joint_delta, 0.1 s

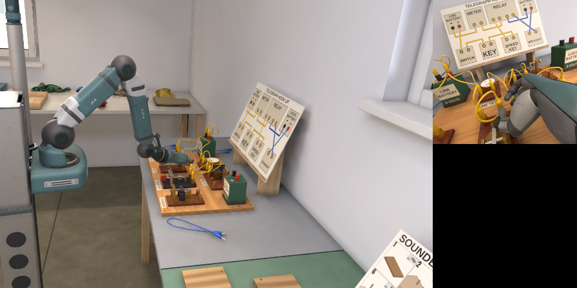R joints -11 40 130 -53 67, 595 137 68, 49 66 -57, 80 -60 0, 10, tips 18 29 106, 18 65 108, 6 43 74. Torso joints 649. Base. Camera 38 -1443 755, 39 86 -33, 92 -39 7

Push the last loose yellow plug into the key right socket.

R497501497498503494t500505498i500495498m500500498 B500500500
